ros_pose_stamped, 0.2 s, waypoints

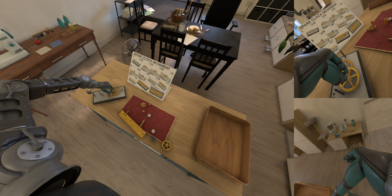R 254 -553 292, 78 25 -57, 9 -95 -29, 96, tips 15 -12 123, 21 106 124, 4 106 125, -13 107 122. L 423 602 70, 7 -7 -100, -91 40 -9, 0, tips 14 -39 124, 25 -55 126, 6 -52 124, -10 -43 56. Base. Head 36 59. Camera 215 40 788, 42 31 -85, 59 -81 0
right_pose: {position: {x: 0.2543, y: -0.5530, z: 0.2925}, orientation: {x: -0.887, y: 0.022, z: -0.437, w: 0.151}}
right_gripper: {position: 0.0960}
right_thumb: {thumb_x: 0.0149, thumb_y: -0.0120, thumb_z: 0.1231}
right_index: {index_x: 0.0211, index_y: 0.1056, index_z: 0.1242}
right_middle: {middle_x: 0.0039, middle_y: 0.1063, middle_z: 0.1253}
right_ring: {ring_x: -0.0126, ring_y: 0.1067, ring_z: 0.1216}
left_pose: {position: {x: 0.4230, y: 0.6024, z: 0.0699}, orientation: {x: -0.547, y: 0.836, z: -0.049, w: 0.008}}
left_gripper: {position: 0.0000}
left_thumb: {thumb_x: 0.0141, thumb_y: -0.0393, thumb_z: 0.1236}
left_index: {index_x: 0.0253, index_y: -0.0550, index_z: 0.1263}
left_middle: {middle_x: 0.0056, middle_y: -0.0518, middle_z: 0.1239}
left_ring: {ring_x: -0.0099, ring_y: -0.0429, ring_z: 0.0557}
base: {forward: 0.0000, left: 0.0000, turn_left: 0.000}
head: {pan: 0.629, tilt: 1.024}

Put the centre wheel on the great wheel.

right_pose: {position: {x: 0.2545, y: -0.5531, z: 0.2926}, orientation: {x: -0.887, y: 0.022, z: -0.437, w: 0.151}}
left_pose: {position: {x: 0.4229, y: 0.6025, z: 0.0687}, orientation: {x: -0.547, y: 0.836, z: -0.049, w: 0.008}}
left_gripper: {position: 0.0321}
left_thumb: {thumb_x: 0.0148, thumb_y: -0.0237, thumb_z: 0.1246}
left_index: {index_x: 0.0243, index_y: -0.0708, index_z: 0.1252}
left_middle: {middle_x: 0.0065, middle_y: -0.0720, middle_z: 0.1247}
left_ring: {ring_x: -0.0099, ring_y: -0.0419, ring_z: 0.0607}
head: {pan: 0.628, tilt: 1.024}
